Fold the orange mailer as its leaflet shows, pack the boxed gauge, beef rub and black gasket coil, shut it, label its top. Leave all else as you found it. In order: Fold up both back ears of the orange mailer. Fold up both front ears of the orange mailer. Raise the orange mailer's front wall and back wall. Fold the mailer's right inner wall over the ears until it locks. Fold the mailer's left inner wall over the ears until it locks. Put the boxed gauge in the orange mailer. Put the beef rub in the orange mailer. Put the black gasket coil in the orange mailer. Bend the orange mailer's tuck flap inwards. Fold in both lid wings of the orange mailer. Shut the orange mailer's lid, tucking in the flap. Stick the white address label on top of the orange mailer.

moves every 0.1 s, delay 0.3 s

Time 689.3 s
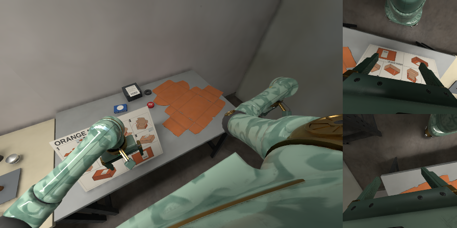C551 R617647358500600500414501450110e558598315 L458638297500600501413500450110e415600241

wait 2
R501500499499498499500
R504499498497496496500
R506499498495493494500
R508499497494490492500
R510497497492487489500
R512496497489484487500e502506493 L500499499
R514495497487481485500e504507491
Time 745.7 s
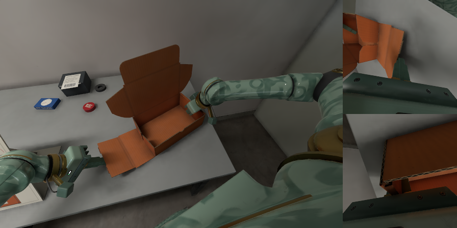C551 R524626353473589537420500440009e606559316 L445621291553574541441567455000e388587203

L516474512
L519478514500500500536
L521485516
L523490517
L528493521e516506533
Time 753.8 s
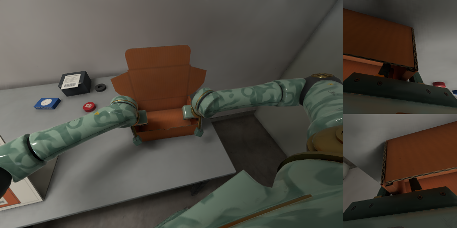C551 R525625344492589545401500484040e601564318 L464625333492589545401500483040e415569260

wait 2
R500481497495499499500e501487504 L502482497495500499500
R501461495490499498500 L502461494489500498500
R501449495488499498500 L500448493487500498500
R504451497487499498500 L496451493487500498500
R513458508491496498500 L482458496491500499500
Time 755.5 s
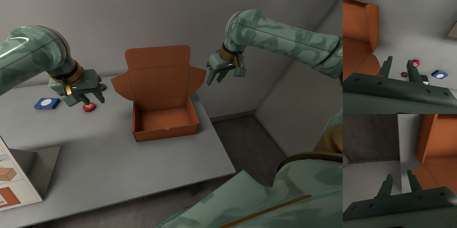C551 R547589364491597521409500459040e612546313 L433587331496597526401501483040e399545255

R497481547500490498500 L457478500
R497481547500490498500 L473486500
R497482543500491499500
R498489526501494499500
R499495510
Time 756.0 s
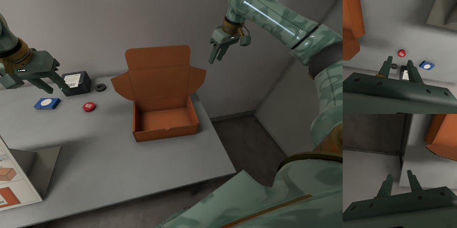C551 R549579388488598517418500442040e598546324 L409575331496597525401501483040e394540249

hold
hold
hold
hold
L500499499 B500501500
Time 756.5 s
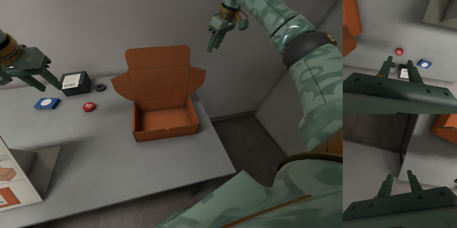C551 R548574400487598516424501435040e585544330 L406573331496597525401500483040e394539249

B502503501
B504505503
B505508504
B507512505
B509515506
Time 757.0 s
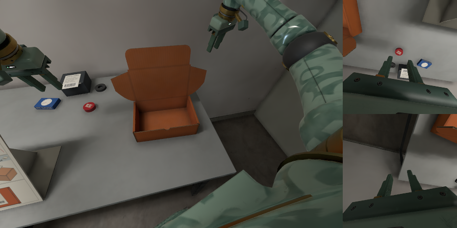C551 R548574400487598516424501435040e585544330 L406573331496597525401500483040e393539249

B511517508
B512520509
B513523510
B515526511
B516527512
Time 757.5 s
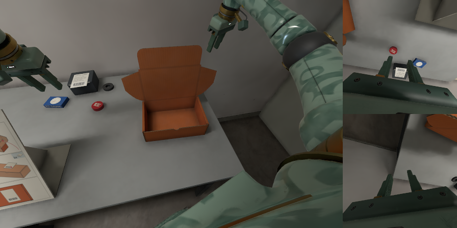C551 R548574400487598516424501435040e585544330 L406573331496597525401500483040e394539249

B518529513
B519531514
B520533515
B520534515
B521535515
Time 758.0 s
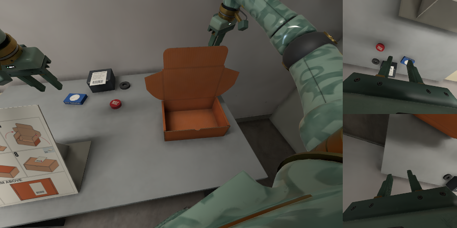C551 R548574400487598516424501435040e585544330 L406573331496597525401500483040e394539249

B521536516
B522537517
B522538517
B522538516
B522537516
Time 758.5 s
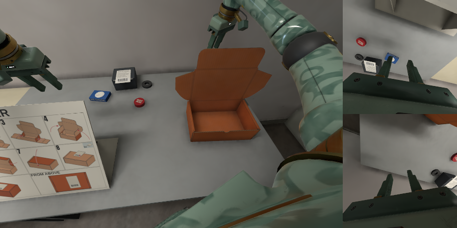C551 R548574400487598516424501435040e585544330 L406573331496597525401500483040e394539249

B522537516
B522536516
B521536516
B521535516
B520533515
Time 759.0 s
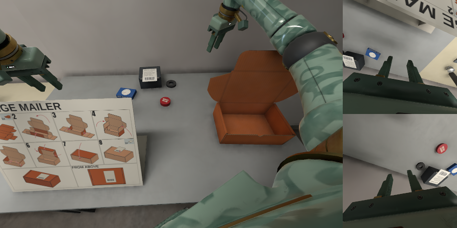C551 R548574400487598516424501435040e585544330 L406573331496597525401500483040e394539249

B519531514
B518530513
B516528512
B515526512
B514524511
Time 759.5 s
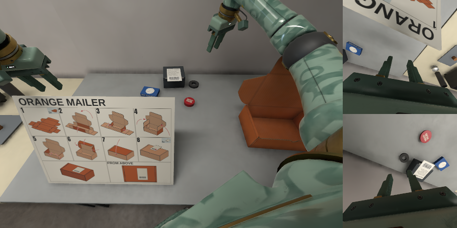C551 R548574400488598516424501435040e586544330 L406573331496597525401500483040e394539249

B513521509
B511518508
B509515507
B508512505
B506509504
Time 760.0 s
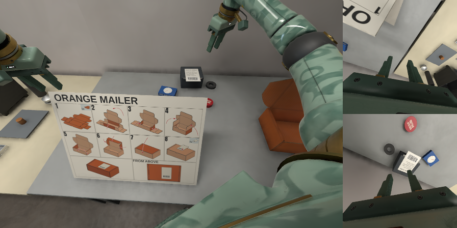C551 R548574400488598516424501435040e586544330 L406573331496597525401500483040e394539249

B504507503
hold
hold
hold
hold
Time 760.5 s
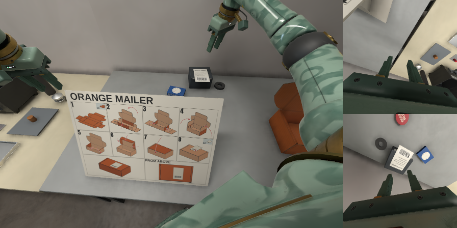C551 R548574400488598516424501435040e586544330 L406574331496597525401500483040e394539249

hold
hold
hold
hold
R486516495500494500540
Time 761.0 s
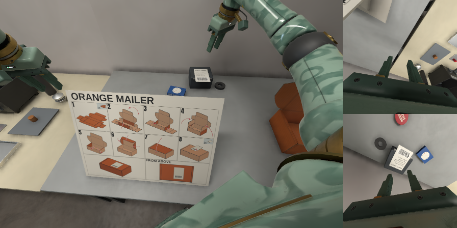C551 R548574400488598516424501435040e586544330 L406573331496597525401500483040e394539249

R471532491499487500540
R465539489499484499523
R464538489499484499500
R465538488499485500500
R466538489500485500500
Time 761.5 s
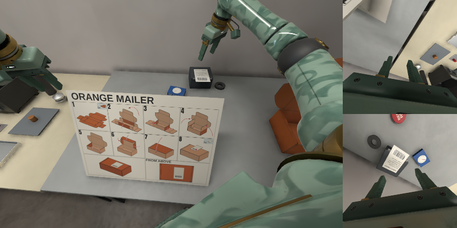C551 R540583398486598514432501427080e584547330 L406573331496597525401500483040e394539249

R465539489500485500500
R464539489499484500500
R465538489499484500500
R468535489500486500500
R480522493500492500500
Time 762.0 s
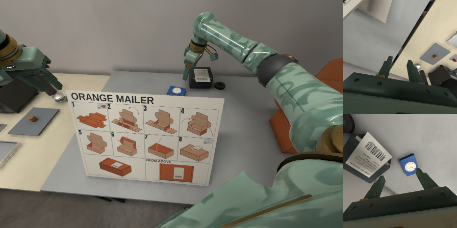C551 R522604392484598508455500410084e576558331 L406573331496597525401500483040e394539249

R493507497500497500500
hold
hold
hold
hold
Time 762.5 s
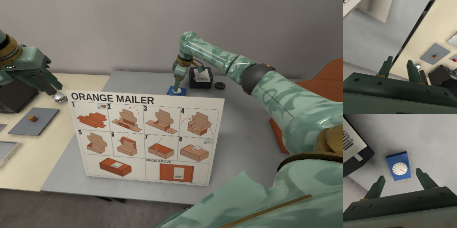C551 R511616389483598505471500404084e567565331 L406573331496597525401500483040e394539249

hold
R501498499
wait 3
R498514500500500500497
R496527500
R496530499500500500497
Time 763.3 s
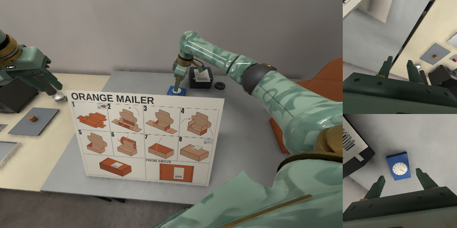C551 R511615389483598505471500404084e567565331 L406573331496597525401500483040e394539249

R497524500
R499514500
hold
hold
R501499499500500500497
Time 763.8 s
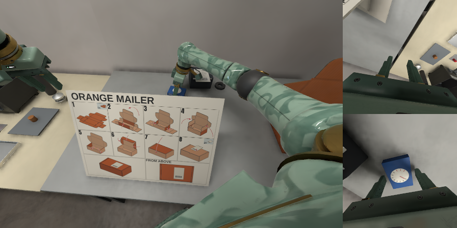C551 R510627389484599504471500404078e564569330 L406573331496597525401500483040e394539249

R501499499500500500496
hold
R500499500500500500497
hold
R500499499501500500497
